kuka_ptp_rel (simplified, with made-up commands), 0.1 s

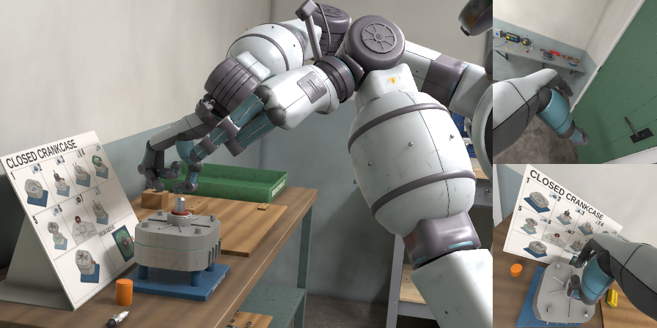R joints 135 15 -108 101 68 -81 103, 745 102 1047, 0 -1 -100, 97 -24 0, 9, tips 24 37 134, 26 79 136, 9 55 93. L joints 36 56 33 139 25 -115 109, 532 589 1232, 79 4 -61, 9 -100 4, 68, tips 21 2 153, 21 -118 155, 9 -54 93. Torso joints 439. Base. Camera 272 1553 1380, 21 -96 -17, -97 -23 7

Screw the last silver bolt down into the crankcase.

R: PTP_REL {A1 -0.52, A2 1.17, A3 0.08, A4 0.85, A5 -0.80, A6 2.30, A7 -3.55}
R: GRIP(9.4)
L: PTP_REL {A1 -0.45, A2 -0.25, A3 -0.08, A4 0.05, A5 -0.31, A6 0.21, A7 -0.03}
L: GRIP(67.8)
SET_torso({t1 2.4})
